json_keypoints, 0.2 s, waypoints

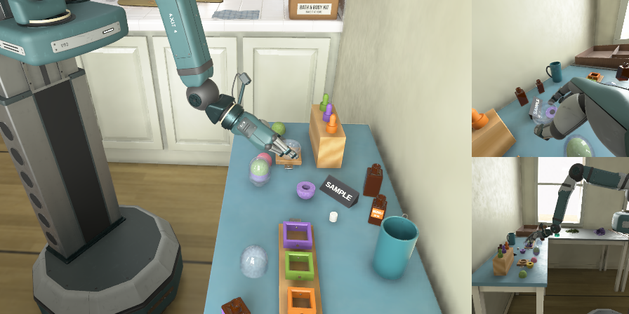R 685 146 110, 45 63 -63, 81 -59 0, 33, tips 15 13 124, 15 78 126, 6 45 62. Camera 1026 -543 617, -48 67 -57, 82 57 -2
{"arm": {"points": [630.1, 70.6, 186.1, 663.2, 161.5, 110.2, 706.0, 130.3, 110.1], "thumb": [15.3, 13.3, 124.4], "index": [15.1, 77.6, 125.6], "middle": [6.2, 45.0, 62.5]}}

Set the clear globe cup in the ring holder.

{"arm": {"points": [630.7, 108.3, 166.4, 663.9, 197.4, 90.7, 696.1, 177.1, 90.5], "thumb": [16.1, 24.5, 123.4], "index": [16.1, 67.0, 124.4], "middle": [6.2, 45.0, 62.4]}}
